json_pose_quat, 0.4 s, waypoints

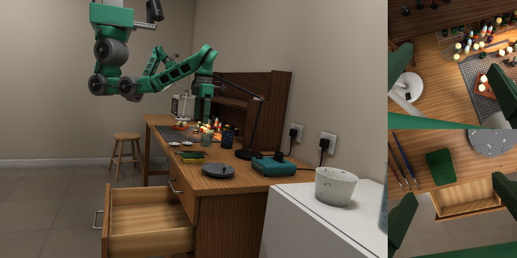R 358 -541 952, 0 0 -100, 0 -100 0, 104. L 496 356 1129, 72 -24 -65, -46 -87 -19, 104. Base. Camera 19 -1491 1101, 31 93 -19, 95 -30 8
{"right": {"position": [0.358, -0.541, 0.952], "rotation": [0.001, 1.000, 0.000, 0.000], "gripper": 0.104}, "left": {"position": [0.496, 0.356, 1.129], "rotation": [0.016, 0.870, -0.257, 0.420], "gripper": 0.104}, "base": [0.000, 0.000, 0.000]}

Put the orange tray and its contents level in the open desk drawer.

{"left": {"position": [0.482, 0.281, 1.112], "rotation": [0.024, 0.888, -0.062, 0.454]}}
